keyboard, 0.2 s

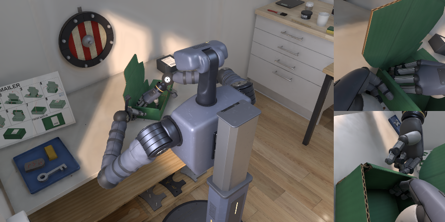R -144 1121 1379, -23 96 15, -81 -10 -57, 96, tips 17 -9 122, 20 103 124, 5 108 125, -13 107 121, -28 103 103. L -173 1082 1302, 73 51 45, 63 -26 -73, 15, tips 15 -23 125, 16 -62 124, 7 -44 74, -10 -40 65, -21 -39 59. Base. Camera 1143, -2 64 77, 100 3 0

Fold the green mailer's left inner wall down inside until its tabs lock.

R> x1 index 0 -4 2 middle -1 -1 1 L> z20 index 1 -1 0
